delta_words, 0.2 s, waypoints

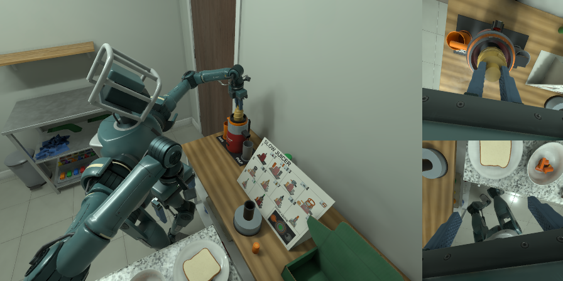R -117 534 347, 0 100 -1, -61 0 -80, 110. L 136 621 1022, 13 99 7, 48 0 -88, 23. Base. Camera 939, -2 65 76, 100 4 0

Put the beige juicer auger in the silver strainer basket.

R right 0 L left 1 down 14 close 13 B500500500
